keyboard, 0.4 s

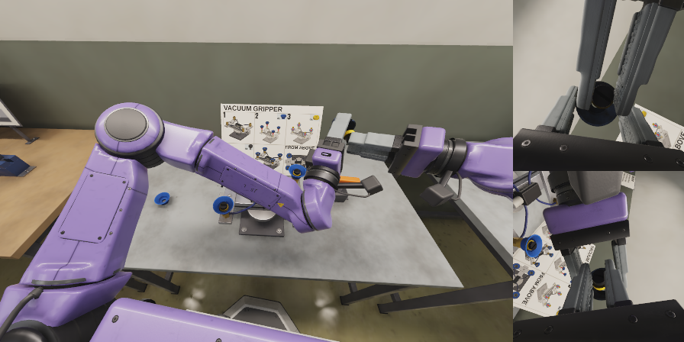R 212 233 291, -82 20 53, -33 -93 -17, 20. L 199 229 340, 46 -32 83, 35 92 17, 57. Base. Head 9 48. Camera 600, 0 74 67, 100 0 0

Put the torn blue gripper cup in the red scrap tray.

R> x4 L> a80 f22 w37 k8 l4 x4
